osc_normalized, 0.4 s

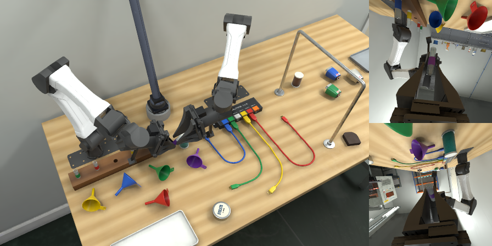R 262 -65 146, 6 92 -39, -100 6 0, 14. L 263 -41 168, -10 -98 -20, 99 -10 2, 29. Camera 839 -320 1076, -54 29 -79, 47 88 0

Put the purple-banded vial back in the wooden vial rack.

[0.000, 0.000, 0.000, 0.000, 0.000, 0.000, 0.66, 0.005, -0.004, 0.002, -0.001, -0.002, 0.004, 0.39]
